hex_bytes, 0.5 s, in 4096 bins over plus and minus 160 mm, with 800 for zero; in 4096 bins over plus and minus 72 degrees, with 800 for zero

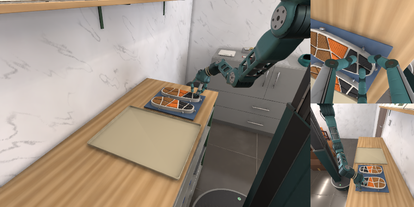R 277 567 1094, -27 96 5, 74 24 -63, 33, tips 0 -25 153, 22 13 152, -21 12 153. Base. Camera 622, 0 51 86, 100 -1 0

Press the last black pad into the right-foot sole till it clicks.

7317BF79A7C2780813C7A8008008007EF8077F880C7F97F7800800800
